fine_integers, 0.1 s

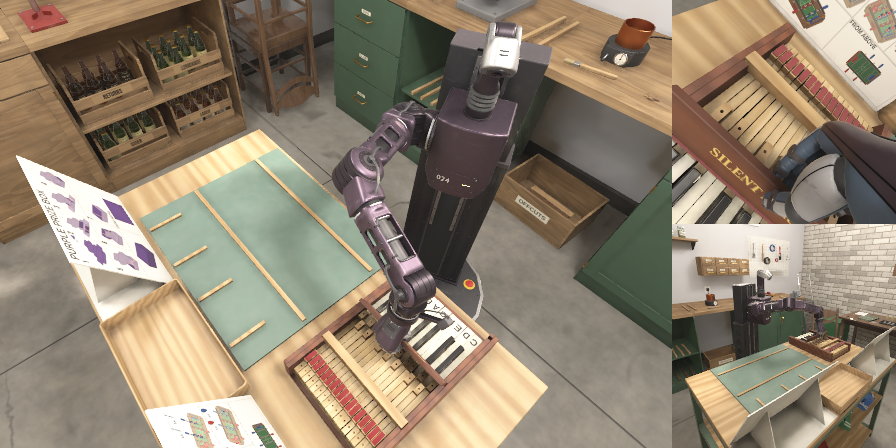R 565 9 103, -37 18 -91, 83 -38 -41, 4, tips 14 28 105, 20 45 106, 5 45 106, -8 34 51, -16 30 48. Base. Camera 948 22 967, -57 -25 -78, -41 91 0
56534,869,10303,-23274,-15008,3064,397,1389,2841,10464,1986,4512,10569,460,4485,10564,-797,3416,5068,-1631,3024,4780,0,0,0

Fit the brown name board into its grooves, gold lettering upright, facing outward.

56426,1028,10302,-23896,-15404,2568,0,1483,4491,9912,1750,3616,10160,431,3631,10127,-810,3429,5095,-1574,3024,4804,-14,-20,-5
